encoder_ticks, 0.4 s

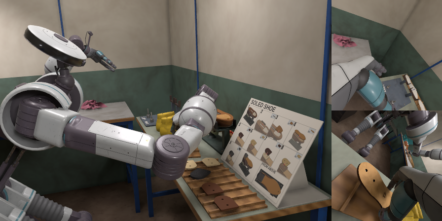R joints 106 23 -64 91 113 -87 -106, 684 109 72, 15 46 -87, -95 30 -1, 38, tips 21 18 153, 22 98 154, 9 55 79. L joints -30 56 119 127 86 -93 106, 359 664 395, 77 -28 -58, -12 -94 31, 119, tips 21 14 152, 30 -130 154, 6 -130 154. Torso joints 290. Base. Camera 383 -1265 531, 15 96 -23, 98 -17 -6
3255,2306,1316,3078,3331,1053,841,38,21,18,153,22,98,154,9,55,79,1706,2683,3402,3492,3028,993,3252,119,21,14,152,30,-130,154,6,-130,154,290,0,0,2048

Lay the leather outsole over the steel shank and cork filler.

3280,2357,1331,3186,3276,1180,1070,23,23,43,149,25,73,150,9,55,79,1706,2681,3399,3494,3027,994,3253,119,21,14,152,30,-130,154,6,-130,154,291,0,0,2048
